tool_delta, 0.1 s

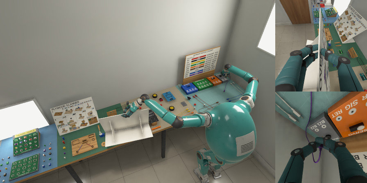R 958 1367 1771, 22 84 49, -96 10 26, 0, tips 0 -9 144, 12 -7 140, -12 10 146. L -207 1089 969, -78 62 -11, -15 -2 99, 0, tips 0 6 144, 12 -11 145, -12 -5 146. Base. Camera 2305, -6 66 75, 100 8 0

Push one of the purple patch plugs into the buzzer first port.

R513504525499499501500t500525485i500492494m500467479 L500499499500500500500t500474484i500517492m500530480 B500500500
